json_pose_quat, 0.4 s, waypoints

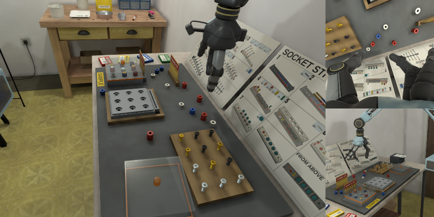R 712 306 177, 0 4 -100, 28 96 4, 69, tips 0 -55 176, 30 125 156, 0 37 178, -30 125 156. Camera 434 -233 483, 19 77 -61, 98 -18 7
{"arm": {"position": [0.712, 0.306, 0.177], "rotation": [0.003, -0.142, -0.990, -0.018], "gripper": 0.069, "thumb": [0.000, -0.055, 0.176], "index": [0.030, 0.125, 0.156], "middle": [0.000, 0.037, 0.178], "ring": [-0.030, 0.125, 0.156]}}

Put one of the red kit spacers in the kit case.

{"arm": {"position": [0.725, 0.365, 0.139], "rotation": [-0.004, -0.171, -0.985, -0.023], "gripper": 0.044, "thumb": [0.000, -0.038, 0.176], "index": [0.030, 0.126, 0.156], "middle": [0.000, 0.026, 0.178], "ring": [-0.030, 0.126, 0.156]}}
